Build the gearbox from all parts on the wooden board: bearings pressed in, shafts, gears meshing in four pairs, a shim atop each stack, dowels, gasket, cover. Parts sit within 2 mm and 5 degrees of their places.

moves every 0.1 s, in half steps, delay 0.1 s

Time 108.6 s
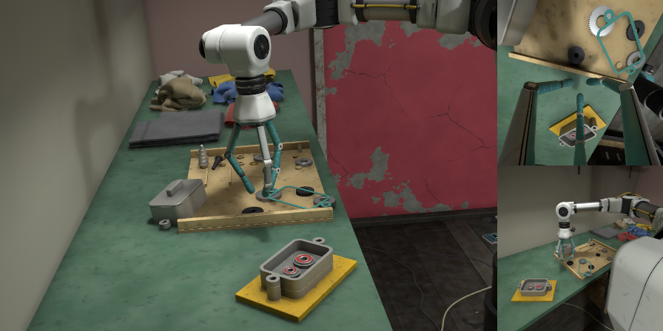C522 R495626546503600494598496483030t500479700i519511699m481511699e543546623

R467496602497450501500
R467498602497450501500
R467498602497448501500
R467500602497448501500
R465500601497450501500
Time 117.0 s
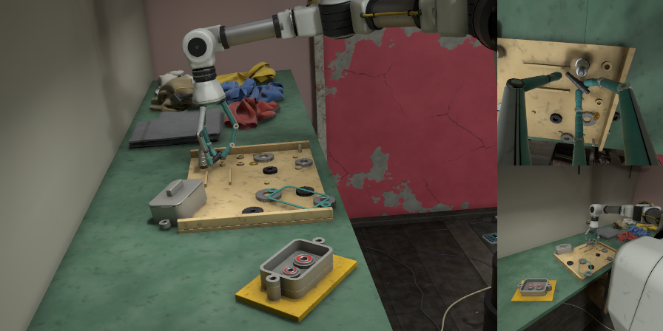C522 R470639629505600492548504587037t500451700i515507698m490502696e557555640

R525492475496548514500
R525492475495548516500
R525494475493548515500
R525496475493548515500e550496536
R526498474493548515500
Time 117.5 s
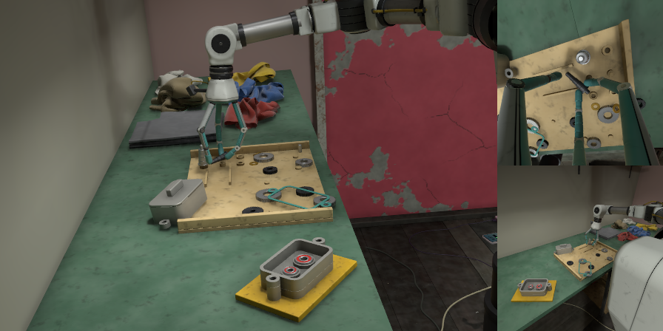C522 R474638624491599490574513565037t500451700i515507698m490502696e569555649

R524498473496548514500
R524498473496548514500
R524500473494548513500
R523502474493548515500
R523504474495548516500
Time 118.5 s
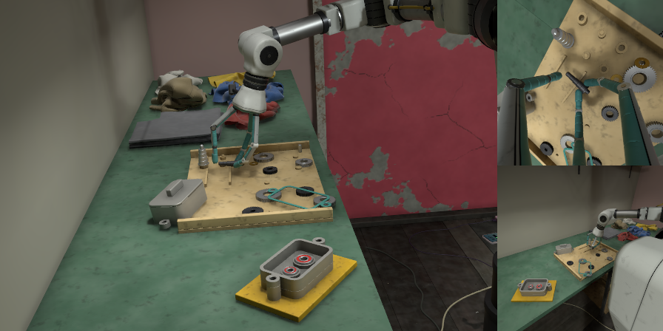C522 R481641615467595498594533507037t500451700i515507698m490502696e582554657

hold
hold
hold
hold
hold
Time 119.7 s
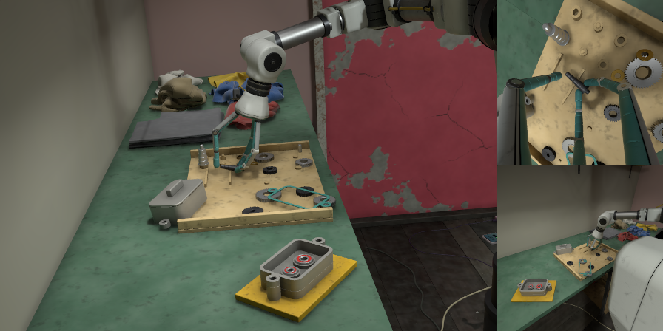C522 R481643614467594498594533505038t500451700i515507698m490502696e582555656

Ri505503499
Rm496502499
Ri504503500m494505501
Ri502502501m491508503
Ri501502502m494506503
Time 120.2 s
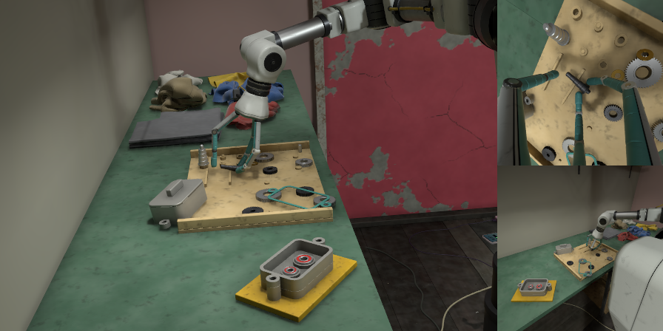C522 R481643614467594498594533505053t500444700i521511698m482508696e582555656

hold
Rm499501502
hold
Rm500501501
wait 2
R494488498500506493500t500506500i499499500m501500500
R486480500499510483500t500511500
R476474501500514474500t500512500
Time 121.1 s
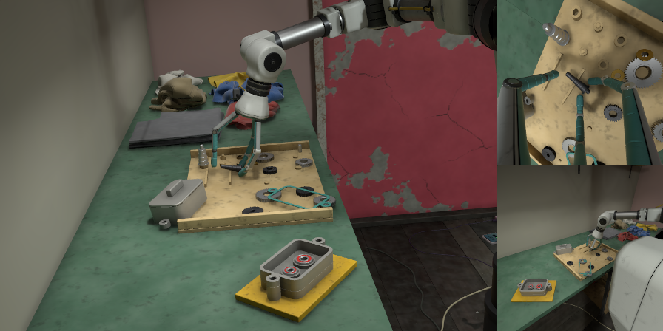C522 R481642615469595498595531503054t500448700i521512699m479512699e580554655

R472476504499516471500t500512500
R470480502500516469500t500512500
R469484504499516471500t500512500
R466490505500514469500t500512500
R467494503501514472500t500501500i498499500m502499500
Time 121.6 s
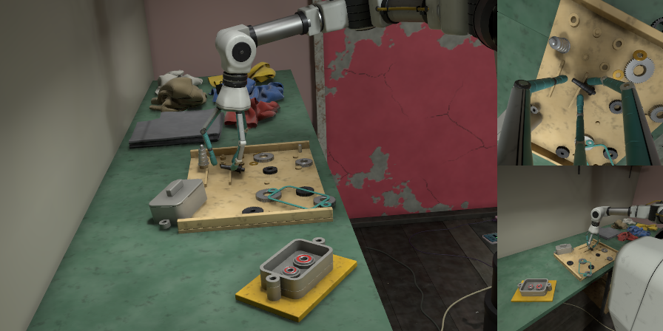C522 R475639616491600499599509491039t500470700i520511699m479512699e565554646

R477496502500510481500t500504499i492496498m508495498
R488496500501506491500t500503500i500501500m500500501
R500496500m498501501
Rt500504500
Ri502501501m498501500
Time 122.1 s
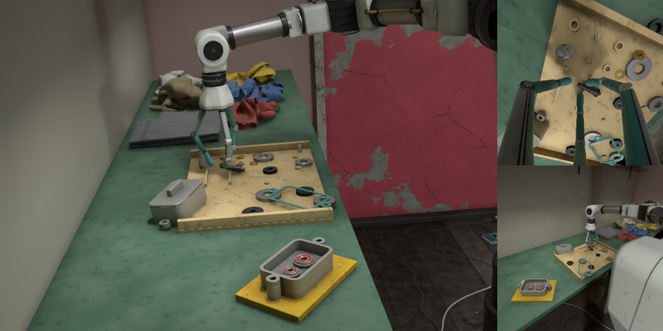C522 R473639617500600500599500487034t500474700i519512699m481511700e558554641

Rt500502500
R501498498t500504500i496497500m505497499
R503502499t500504500m505497500
R503506499t500505500i495497500
R504508498t500504500i497498500m502499500
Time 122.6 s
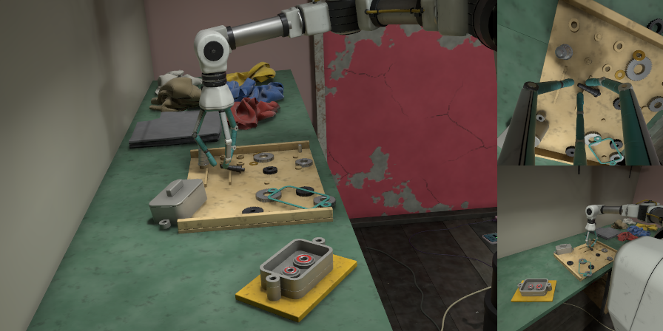C522 R473639617500600500599500487024t500480699i516509699m484509700e558554641

R504508498t500503499i495497498m505497498
R502508497t500501500i499499500m501499500
R501508498t500503499i496497499m504497499
R501510498t500508498i491495497m509495497
Rt500500501i501501501m499501501
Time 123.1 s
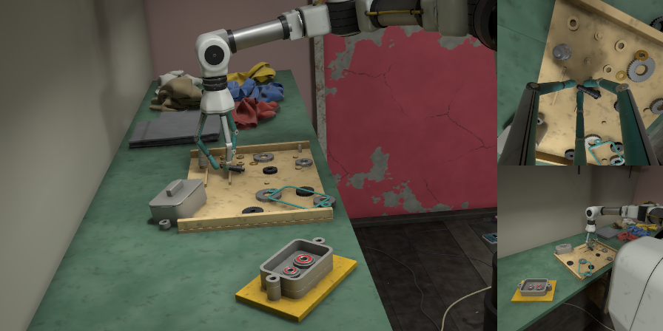C522 R473642617500600500599500487012t500486698i511506698m489506698e558555641

R502504497i504503501
Rt500496502i505504502m495504502
Rm498501500
Ri502501501
hold
Ri500500501m505497499
Ri491496497m509495497
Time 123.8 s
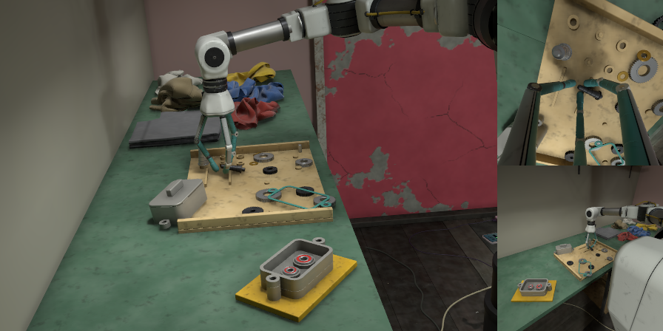C522 R473642617500600500599500487019t500483700i514507699m486508699e558555641

hold
Rm508495497
Rm509496496
Rm509497497
hold
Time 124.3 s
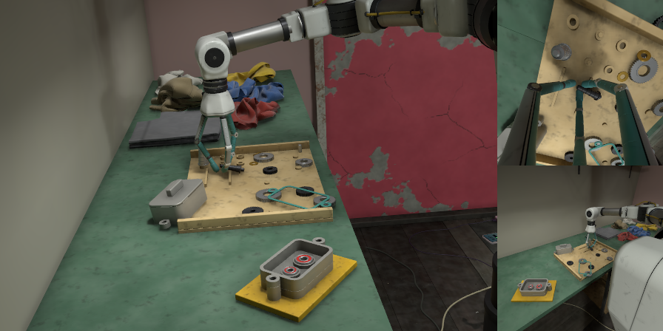C522 R473643617500600500599500487006t500483700i507504697m496501695e558555641

hold
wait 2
R507490497
R512482496e504488505
R517476496
R517476496
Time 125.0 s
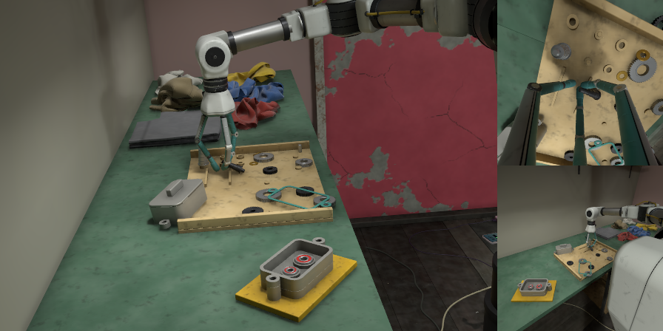C522 R474641616500600500599500487005t500483700i507504697m497501695e559554642

R514484497
hold
hold
hold
R502496497
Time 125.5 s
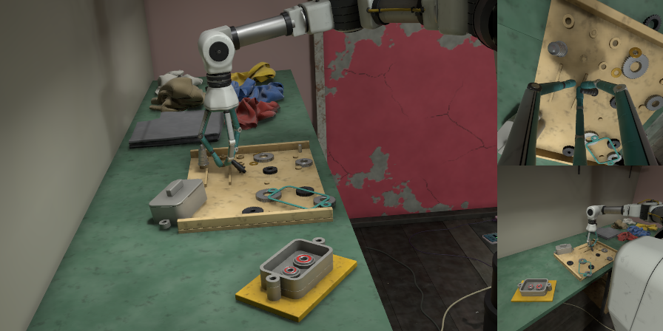C522 R475639616500600500599500487005t500483700i507504697m497501695e560553643

R505494496
R509490496
R515484495
R519482496
R520482494
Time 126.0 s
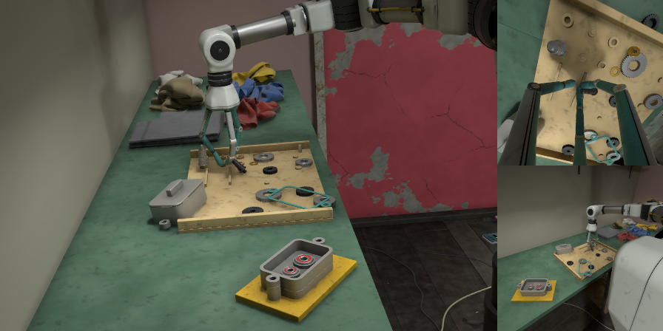C522 R477638616500600500599500487005t500483700i507504697m497501695e562552644

R523486493
R522488495
hold
hold
hold
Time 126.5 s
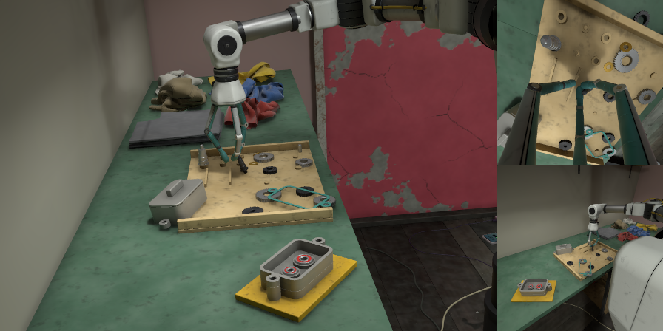C522 R480636615499600500599501487005t500483700i507504697m497501695e564551646

hold
R504496498
R507496497
hold
R508496498
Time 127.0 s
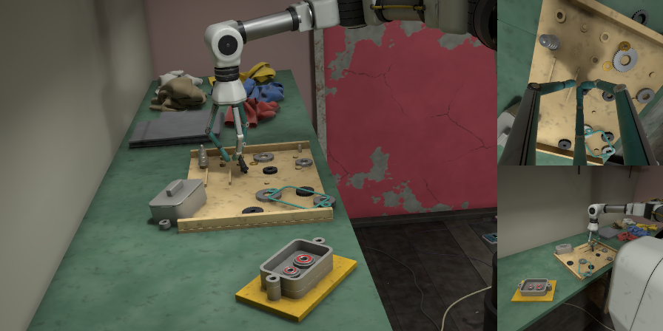C522 R481636615500600500599500487005t500483700i507504697m497501695e564551646

R508494498
R508494498
R509494496
hold
R508496495
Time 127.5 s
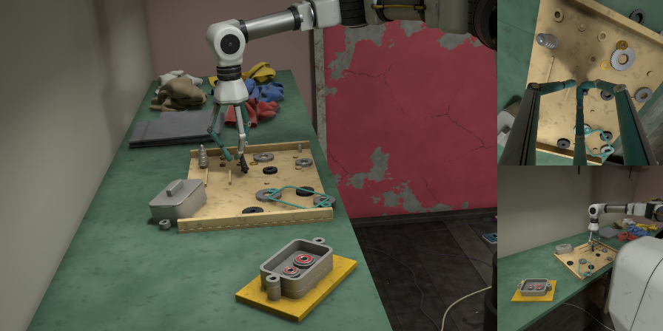C522 R482635615500600500599500487005t500483700i507504697m497501695e565551647

R507498497
R507498497
hold
hold
hold
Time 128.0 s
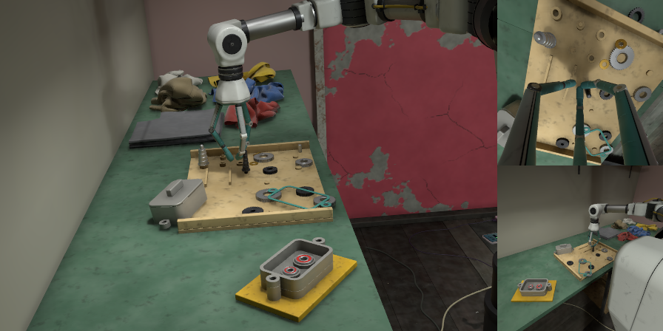C522 R483635615500600500599500487005t500483700i507504697m497501695e566551647

hold
hold
hold
hold
Rt500497499i510506502m486509504
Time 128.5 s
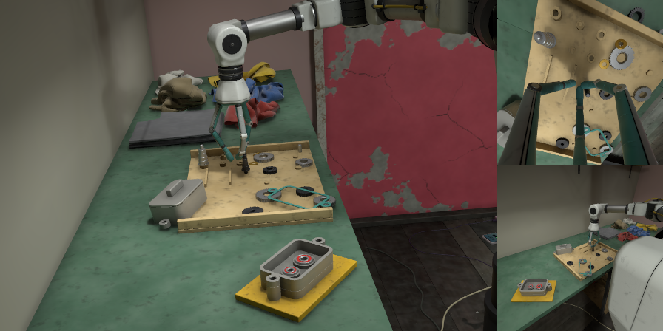C522 R483635615500600500599500487005t500483700i507504697m497501695e566551647

Rt500496499i511507502m485509504
hold
Rt500499500i504502501m495503501
R504498498
R511498497
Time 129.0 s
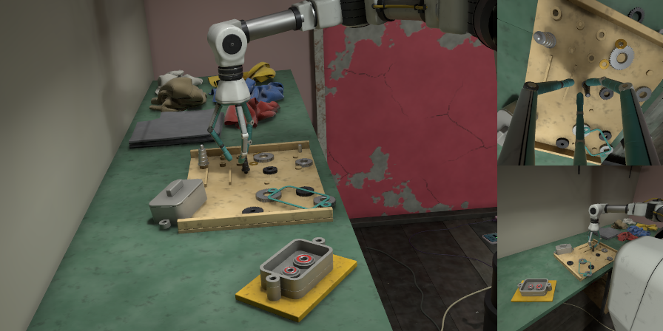C522 R483635615500600500599500487028t500480699i518510699m483510699e566551647

R515500498
R518502497
R519502496
R519504496
R517502496
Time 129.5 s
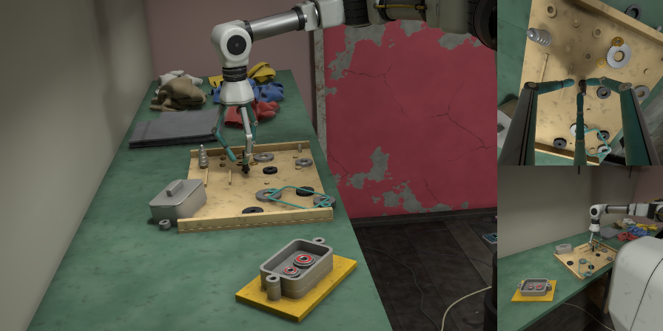C522 R486636615500600500599500487028t500480699i518510699m483510699e568551649

hold
hold
hold
Rt500502500i498499500m502499500
Rt500504500i496498500m504498500
Rt500504500i496498500
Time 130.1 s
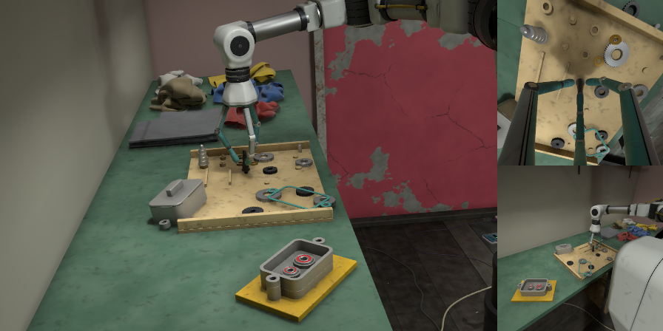C522 R487637614500600500599500487024t500482699i516509699m484509699e569551649

Rt500504500i496498500m504498500
Rt500504500i496498500m504498500
Rt500504500i496498500m504498500
Rt500504500i496498500m504497500
Rt500504500i496498500m504497500
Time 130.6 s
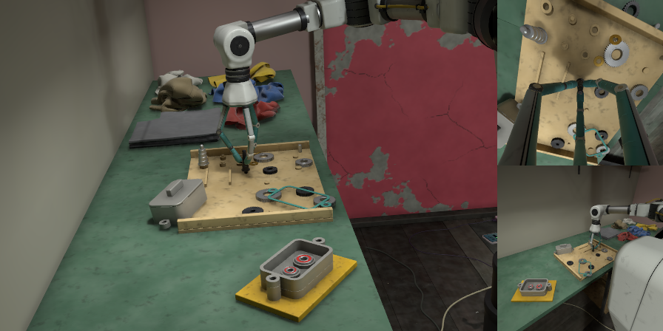C522 R487637614500600500599500487011t500488699i511506700m490506700e569551649

Rt500501500i500499500m500499500
Rt500503499i495497498m505497498
Rt500507497i490494495m511494495
Rt500511496i486492494m515492494
R502494497t500510496m514492494
R502484497
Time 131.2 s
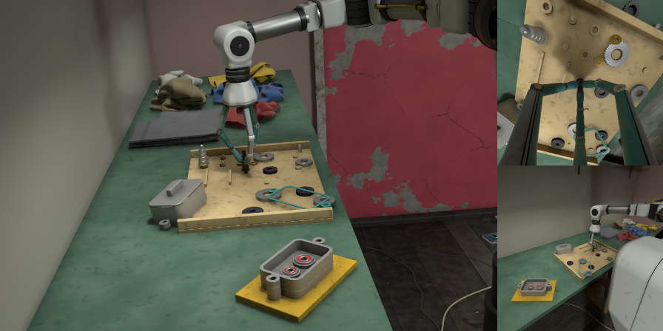C522 R487637614500600500599500487008t500490699i509505699m491506699e569551649

R503472492
R508460469
R511456441
R516458404
R519462380
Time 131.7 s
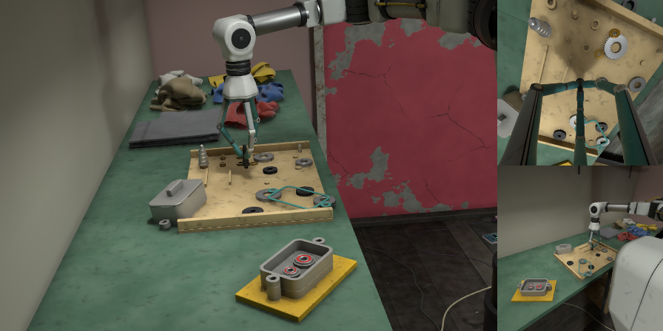C522 R488630607499600500599500487008t500490698i509505699m491506699e567549648

R522468363e454486464
R525472360
R526476358
R526478358
R524480357
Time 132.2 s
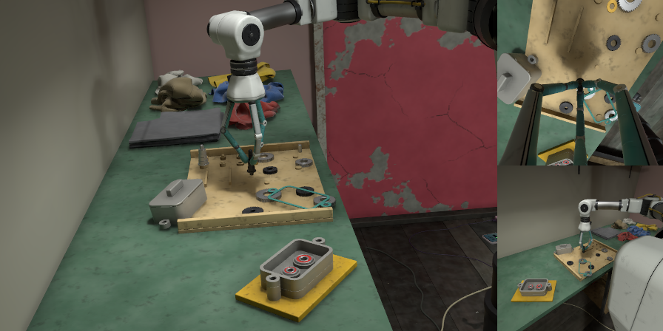C522 R492625579500600500599501487008t500490698i509505699m491506699e557547640

R524482357
R524484357e441492432
R526486358
R526486358
R524486357
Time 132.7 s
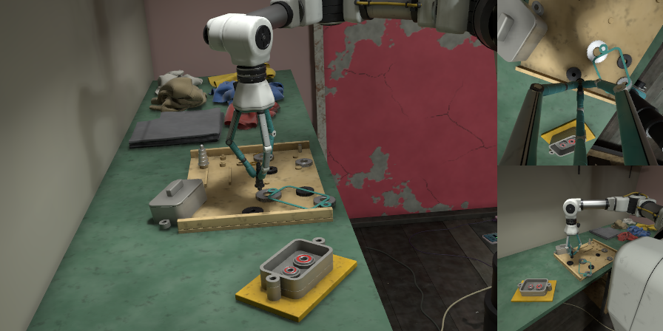C522 R496622549500600500599500487008t500490698i509505699m491506699e544545624

R524486357
R524488357
R526492358
R526492358
R524494357
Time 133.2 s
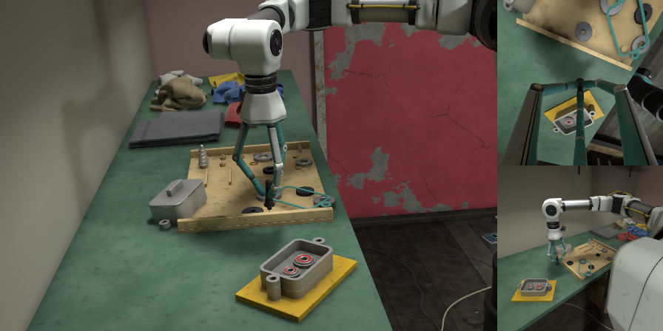C522 R501620517500600500599500487008t500490698i509505699m491506699e532544603

R524496357e469494381
R525500355i486494495
R525502360
R523510373
R519518394
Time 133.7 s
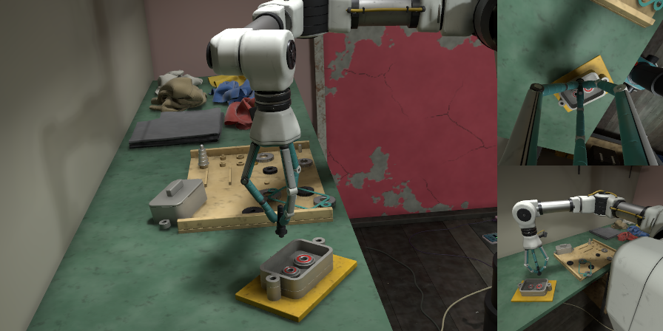C522 R505621491500600500599500487008t500490698i509506699m491506699e527544577

R513524430
R509524463
R504518486
hold
Rt500508497i487492495
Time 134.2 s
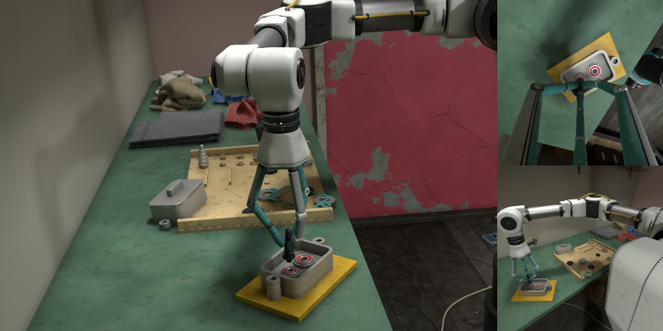C522 R506625482500600500599500487008t500490698i509506699m491506699e526547569

hold
R503498499
hold
hold
hold
hold
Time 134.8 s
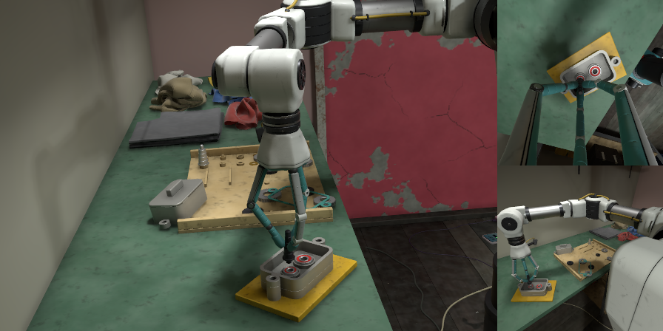C522 R506625482500600500599500487008t500490698i509505699m491505699e526547569

R503498499
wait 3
R499502497500500496500
R500508496502500494500
R500518496502500494500
R502524497500498496500
R501526498
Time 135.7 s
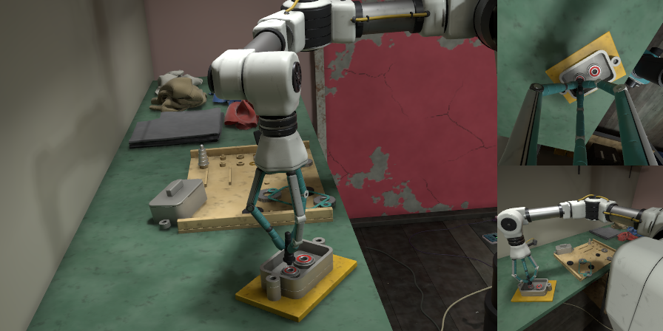C522 R506627482503600500599497487008t500490698i509505699m491505699e526549568

R501524498
R501516498
hold
hold
R501502498502502501500t500506498i490494496m510494495
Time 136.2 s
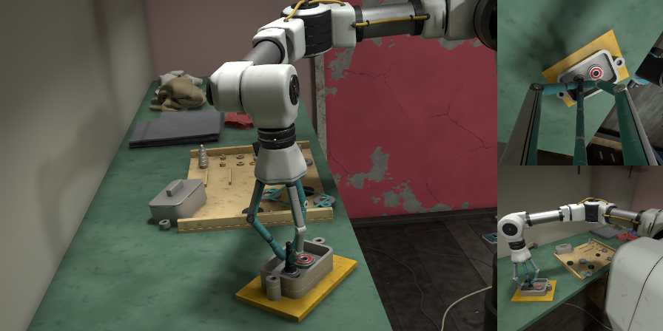C522 R506631482504600500599496488008t500490698i509505699m491505699e526551568

Rt500502500i497498499m504498499
Rt500499500i501500500m499500500
R501500498500500500500t500499500i501501500m499501500
R501498498t500498500i501501500m498501500
R501490498t500498500i502501500m498501500
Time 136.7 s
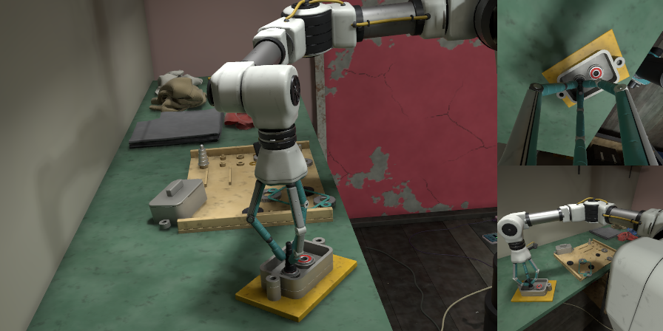C522 R506632482503600501599497487011t500488699i511506699m490506699e526551568

R501474498t500494500i505503500m494503500
R500456500t500492500i507504500m493504500
R497440508m494503500
R492434524t500496501
R482440555
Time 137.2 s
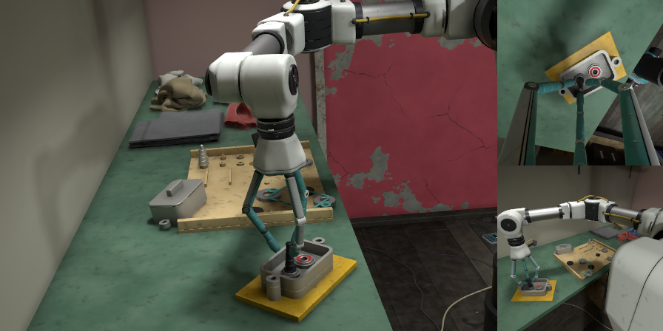C522 R506625483503600500599497487028t500479699i518510699m482510699e526546569

R471452591i501500500
R461466618
R458474630
R458482634502502501500
R458488634
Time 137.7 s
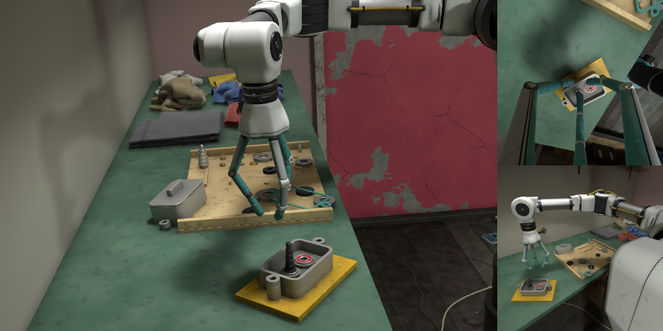C522 R499616503503600500599497487030t500478700i519511699m482511699e529543589

R457492636
R457494636
R457496636
R457496636499500502500
R457498636501502503500
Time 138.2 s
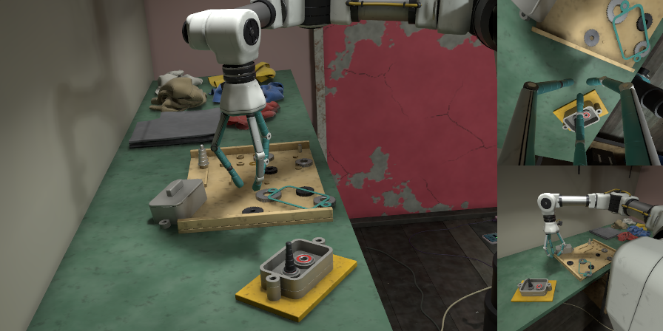C522 R490615532503600500599497486030t500478700i519511699m482511699e535543610

R457498636
R457500636
R457502636
R459502637
R459504637
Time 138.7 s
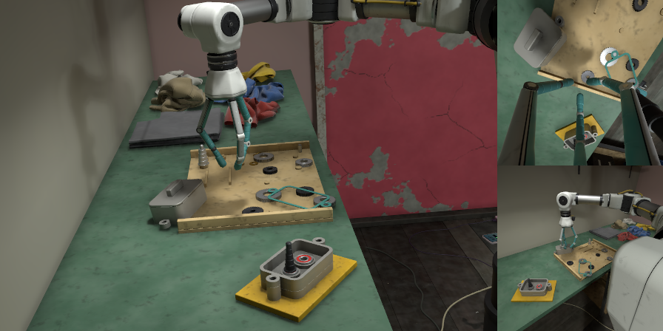C522 R481615561502600500599498485030t500478700i519511699m482511699e544544625

R460504635
R458506634501502503500e531504541
R458506634e526502533
R457506636
R457508636
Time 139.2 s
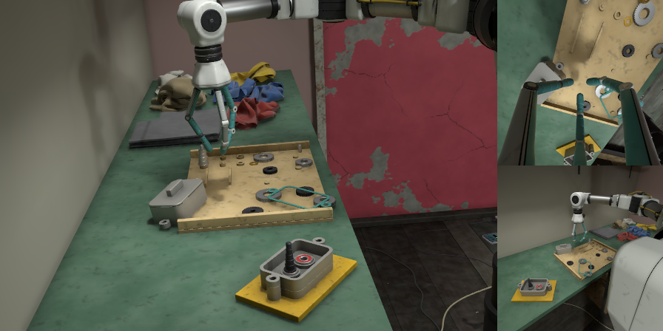C522 R472617589501600500599499485030t500478700i519511699m482511699e550544633

R457512636
R457514636
R459516633501502503500
R464522621
R469526606
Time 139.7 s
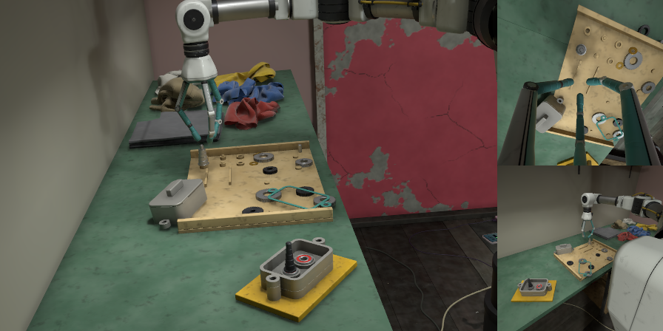C522 R463620618501600499599499484030t500478700i519511699m482511699e551547633

R479530572
R488528537503500502500
R497520512
hold
hold
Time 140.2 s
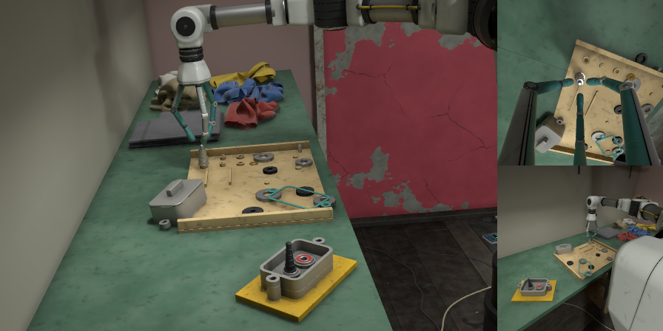C522 R459626630500600500599500484030t500478700i519511699m482511699e549549632

hold
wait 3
R503494495
hold
hold
hold
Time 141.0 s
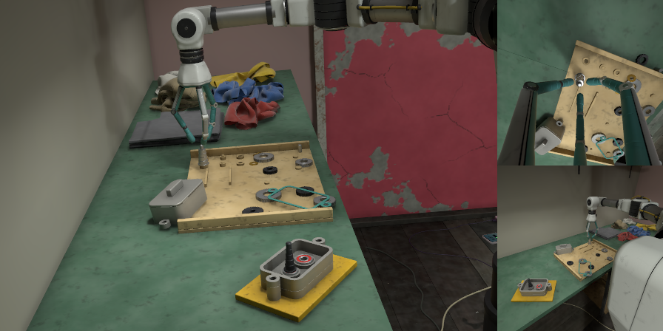C522 R459626630500600500599500484030t500478700i519511699m482511699e549549632

hold
R502516497
R502534497
R503546495
R502538497
R504524498
